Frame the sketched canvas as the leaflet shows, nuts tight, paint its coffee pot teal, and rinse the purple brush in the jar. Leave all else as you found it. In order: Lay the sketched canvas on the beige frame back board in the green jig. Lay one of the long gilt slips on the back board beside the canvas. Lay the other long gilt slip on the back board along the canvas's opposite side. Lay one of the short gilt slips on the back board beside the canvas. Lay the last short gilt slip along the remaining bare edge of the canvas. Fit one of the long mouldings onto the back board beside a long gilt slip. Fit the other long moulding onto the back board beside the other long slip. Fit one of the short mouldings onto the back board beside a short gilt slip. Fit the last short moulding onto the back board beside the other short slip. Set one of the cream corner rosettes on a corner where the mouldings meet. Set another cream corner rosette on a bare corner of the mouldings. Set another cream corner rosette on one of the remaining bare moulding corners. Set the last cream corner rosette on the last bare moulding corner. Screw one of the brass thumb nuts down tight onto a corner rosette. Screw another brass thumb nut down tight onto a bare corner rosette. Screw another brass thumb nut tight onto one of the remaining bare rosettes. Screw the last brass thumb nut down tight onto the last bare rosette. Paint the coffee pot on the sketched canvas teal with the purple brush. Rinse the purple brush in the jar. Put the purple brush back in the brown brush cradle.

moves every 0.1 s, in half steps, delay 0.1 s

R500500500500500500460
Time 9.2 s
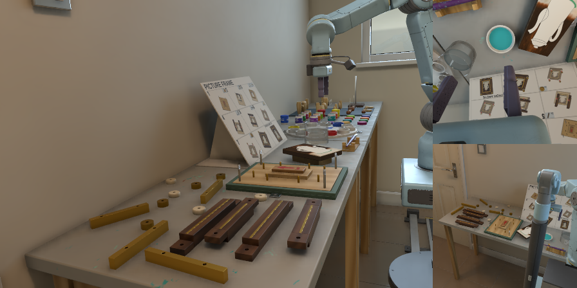C512 R584529545500600500456500410072e662456552

R500502498502498500460
R501504494506494501460
R505508489512488501500
R508512484520482501500
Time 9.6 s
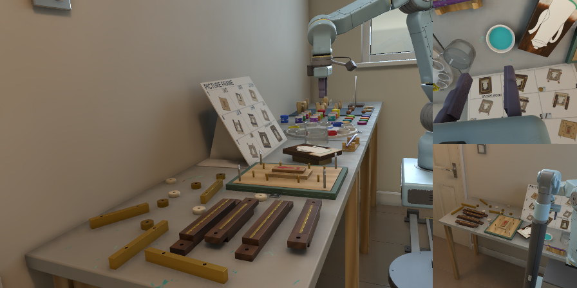C512 R584530544499600504459503409041e662456552

R512518478528476503500
R513520472534470503500
R512520468536466503500
R512522468536466503500
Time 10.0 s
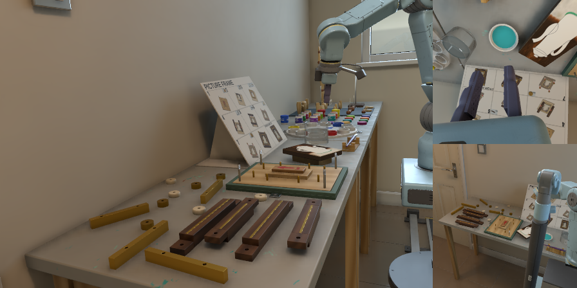C512 R586534539495597525478523405031e662456549

R512522468538466504500
R512520468538466504500
R512520468536466503500
R512520468536466503500
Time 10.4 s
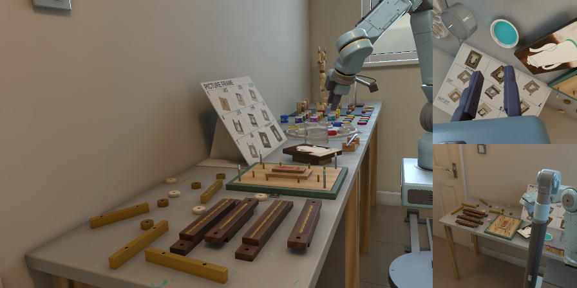C512 R589538532483586549501549413031e661457543

R511520466538466504500
R511518466538466504500
R511520466536466503500
R511520466534468504500
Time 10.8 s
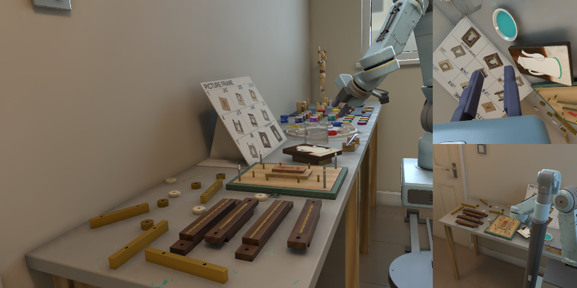C512 R591542524467569564520572434031e658459536

R511524466530472503500
R511532464524478502500
R513538464516486502500
R513542466
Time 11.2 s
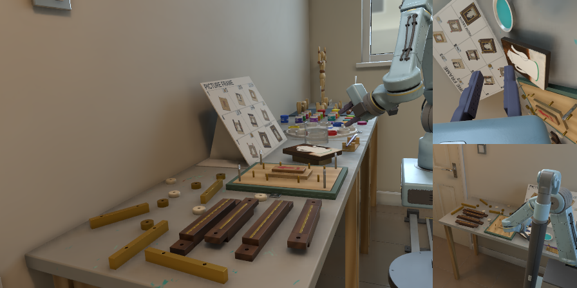C512 R594549516452554569530584455031e654462527

R511538472
R507528481500500498500
R504514491
hold
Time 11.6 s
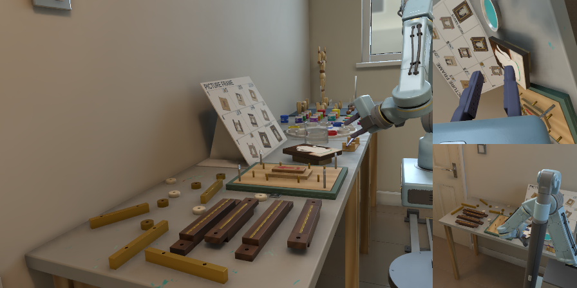C512 R596556511451553570530585457031e649466521

hold
hold
R494508499501496502500
R489516495505494505500
R480532489510488509500
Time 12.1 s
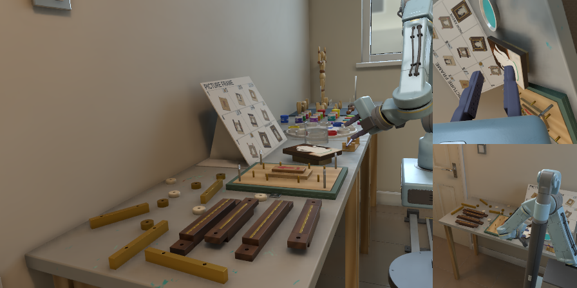C512 R595556511450552569530585457031e649467520

R473544485515482514500
R469552484519480515500
R469552484519480515500
R470542495515486514500
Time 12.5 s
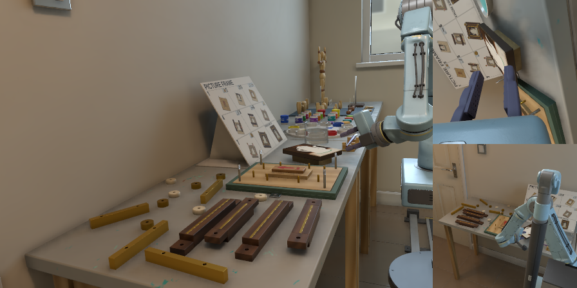C512 R590565508439540568527592470031e642475510

R474530506510492511500
R475518516505496505500
R479508519
R483500518
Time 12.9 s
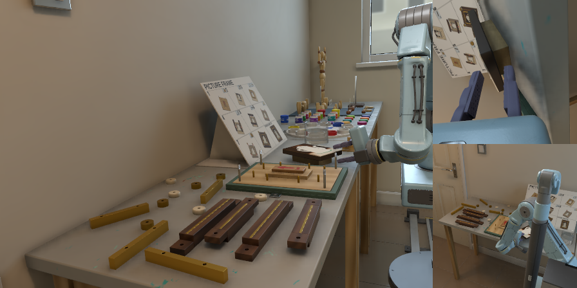C512 R584572509431530566522595480031e637482503

R484500515
R489498510501500502500
R495496505
R500488500503500505500
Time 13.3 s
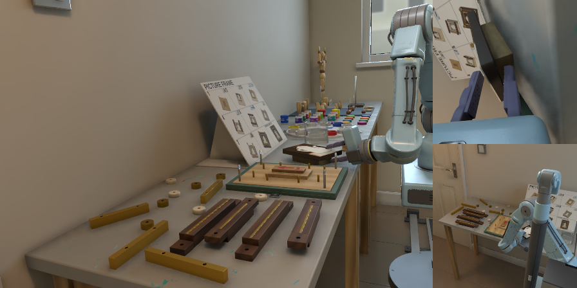C512 R580572512431529566521596480031e635483505

R500480500504500509500
R500476500505500512500
R500476502507502512500
R500480502506502510500
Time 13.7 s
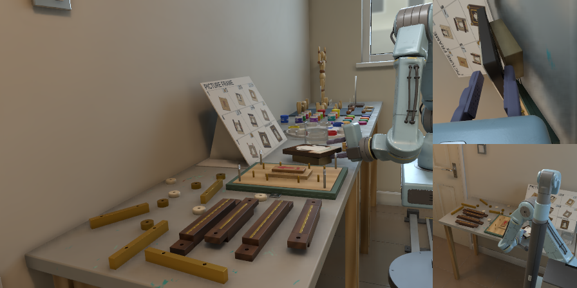C512 R580569512429523567515597483031e637482504

R498486501502500507469
hold
R500498500502500500500
hold
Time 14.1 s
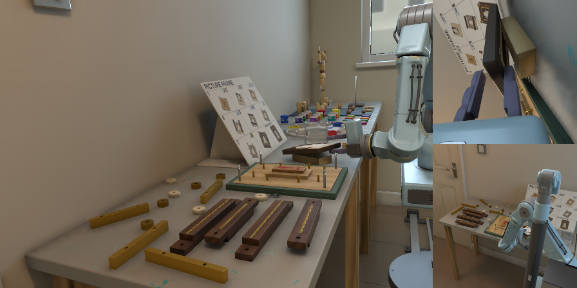C512 R580565513428518568510598485023e639482503

hold
hold
hold
hold
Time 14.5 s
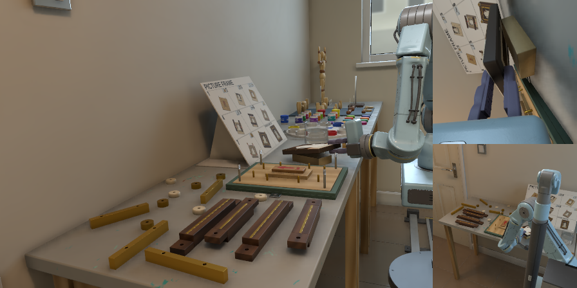C512 R580565513428517568510598486015e639482502

R500496500
R500492500
R500482500
R500474500
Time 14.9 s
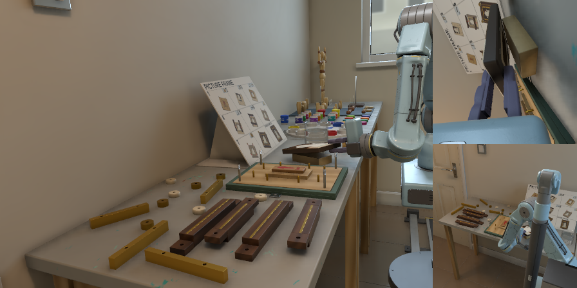C512 R580564513428517568510598486015e639481503

R500466500
R497462495
R486468476500494500500
R471480451500488500500
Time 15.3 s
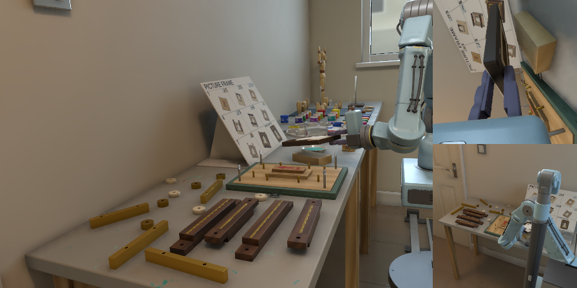C512 R580558512429517568510598486015e643477506

R457492433501478502500
R453500424501470502500
R452504422500464500500
R452504420500464500500
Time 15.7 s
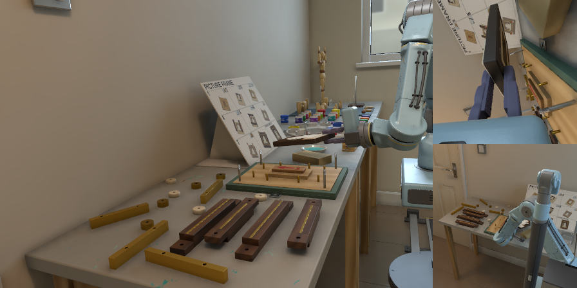C512 R571555499419517556512599488015e643478504

R450504419500464500500
R453506424500466500500
R464512439500472500500
R477520459500482500500
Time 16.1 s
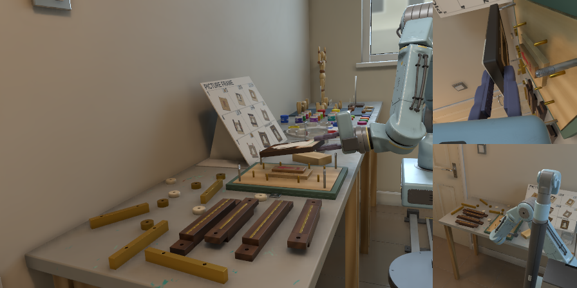C512 R561556482407517534515599492015e640482502

R490518481500490502500
R497516495
hold
hold
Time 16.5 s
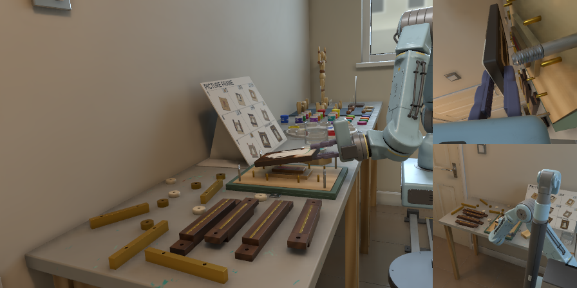C512 R558560477405516525515599493015e637485500

hold
hold
R498508500
R498514501500500498500
R498516501
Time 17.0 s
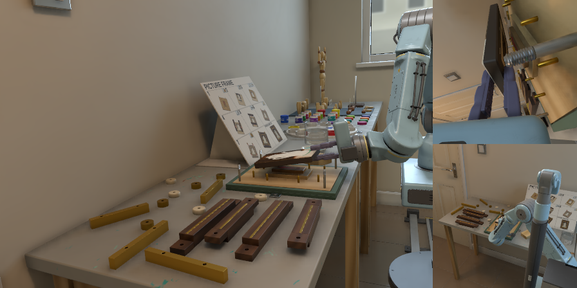C512 R558561477405517525515599493015e637485499

R500516500
R498514500
R500510500
hold
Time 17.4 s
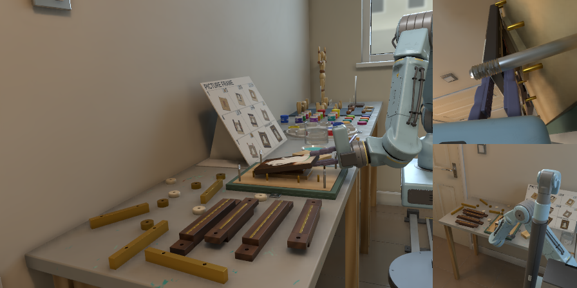C512 R557564477405517525516598493015e636487498

R502502499
hold
R502500499
hold
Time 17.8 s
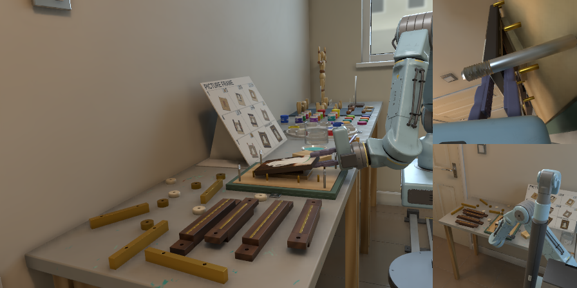C512 R558565477405517526516598493015e636488498

hold
hold
R500502500500500500513
hold
hold
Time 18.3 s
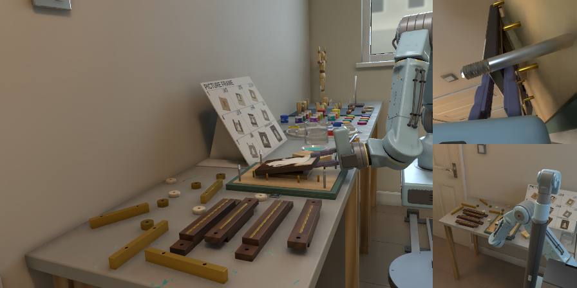C512 R558565476405517526516599493017e636488497

hold
hold
hold
R502502499500500494500
R505508497502500484500
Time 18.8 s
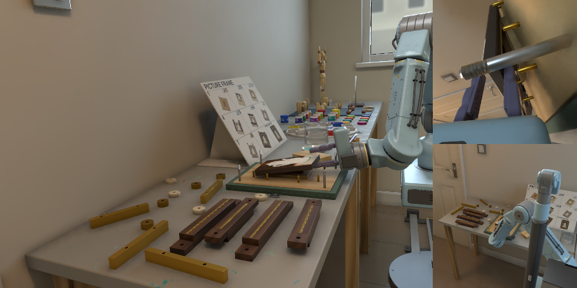C512 R558565476405517526516599493028e636488497

R504514499500500477500
R504516499497500472500
R507514498494500476500
R509512496496500483500
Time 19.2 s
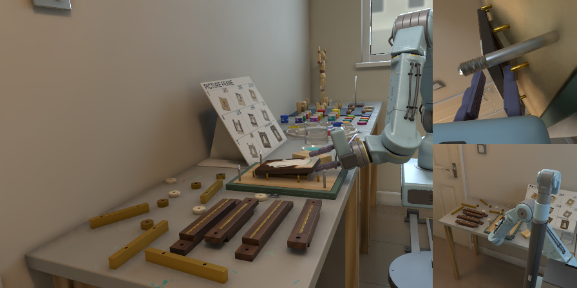C512 R559568476409532525531595493028e634485502

R514506495498500491500
R517502496499500496500
R517502496
R509500498
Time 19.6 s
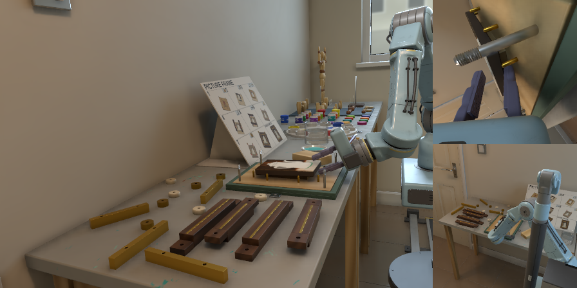C512 R562569475412540525539591490028e635484504

R509496498
R516488496499500498500
R524482494
R529476493499500496500
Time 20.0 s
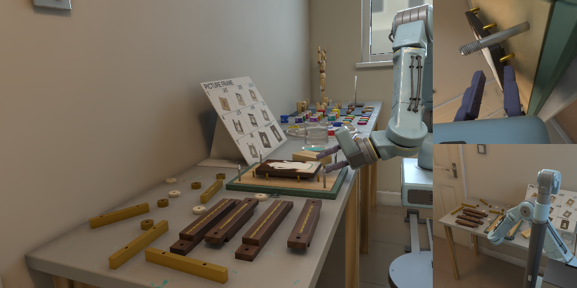C512 R564568474412541524540591490028e636482504

R533462492498500491540
R540442489496500484540
R544434499493504480540
R543436517489508479531
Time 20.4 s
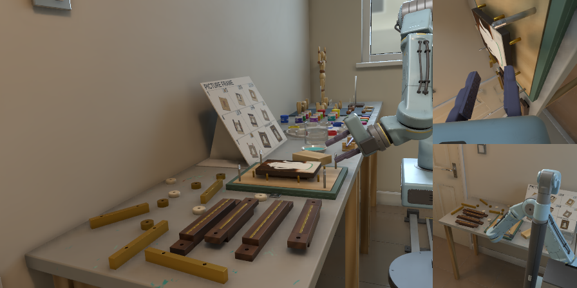C512 R572560473415548524546588488042e642475509

R541452543486514482500
R538472569483524485500
R536484587483530487500
R536488594483530487500
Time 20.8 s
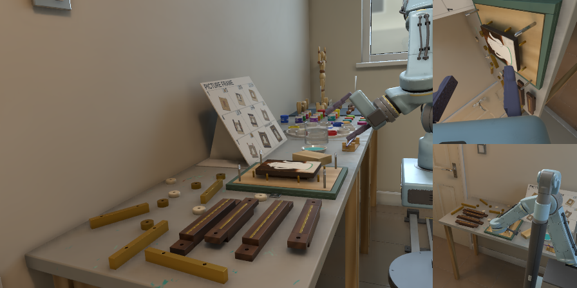C512 R581549481425561527555579474072e651465521

R537490592483530487500
R536490594483532487500
R536488594482532489500
R535488591482530489500
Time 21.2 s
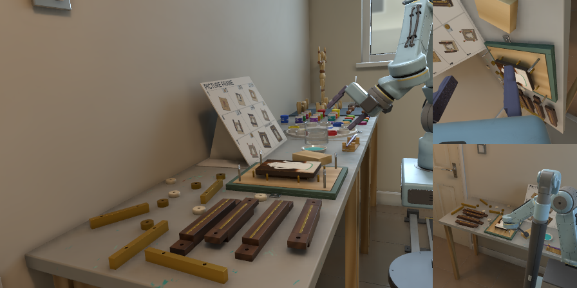C512 R589547502438571533553569451072e660459534

R535488589483530487500
R537488592483532487500
R538490588483530487500
R537490592483530487500
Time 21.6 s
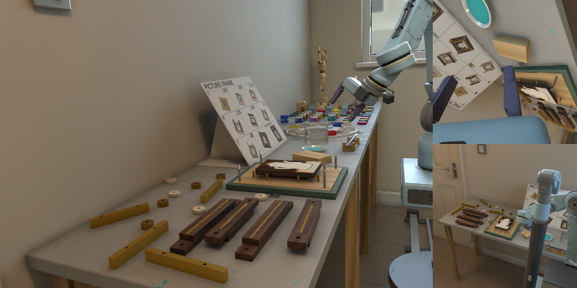C512 R597544521453581535544556430072e673454544

R535488589482530489500
R535488589482530489500
R537486592483530487500
R537488590483530487500
